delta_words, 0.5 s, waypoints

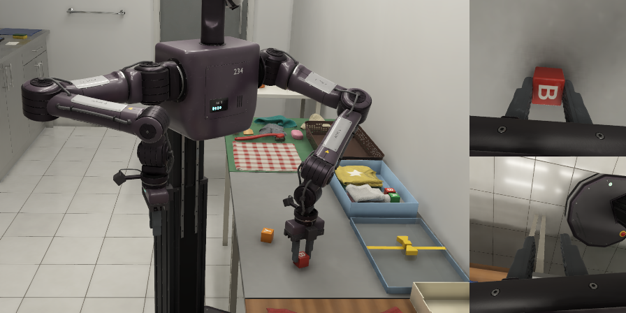R -176 695 1247, 0 100 0, -32 0 95, 30. L 238 871 1419, 0 100 0, 90 0 44, 34. Base. Camera 1705, 2 37 93, 100 -4 0

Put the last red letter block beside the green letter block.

R right 0 L right 34 up 49 away 37 cw 2 close 6 B500500500
